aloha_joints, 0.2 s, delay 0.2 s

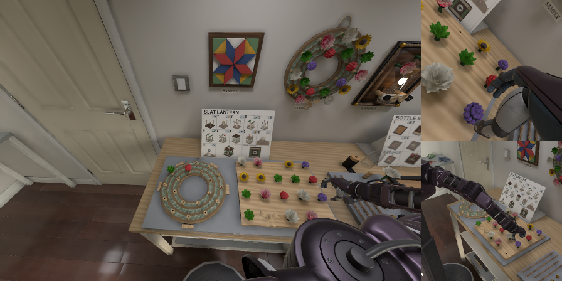R joints 77 110 -136 77 24 15 73, 161 -629 112, 0 0 -100, 91 -42 0, 46, tips 12 10 104, 20 69 105, 5 69 105, -9 34 55, -18 32 50. Torso joints 786. Base. Head -26 44. Camera 123 -40 711, 65 -31 -70, -44 -90 0
[1.338, 1.916, -2.382, 1.347, 0.422, 0.254, 1.280, 0.57, 0.012, 0.010, 0.104, 0.020, 0.069, 0.105, 0.005, 0.069, 0.105, -0.009, 0.034, 0.055, -0.018, 0.032, 0.050, 0.786, 0.000, 0.000, 0.000, -0.452, 0.768]

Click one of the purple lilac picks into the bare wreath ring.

[1.375, 1.870, -2.478, 1.305, 0.625, 0.283, 1.113, 0.57, 0.012, 0.010, 0.104, 0.020, 0.069, 0.105, 0.005, 0.068, 0.105, -0.009, 0.034, 0.054, -0.018, 0.032, 0.051, 0.785, 0.000, 0.000, 0.000, -0.451, 0.768]
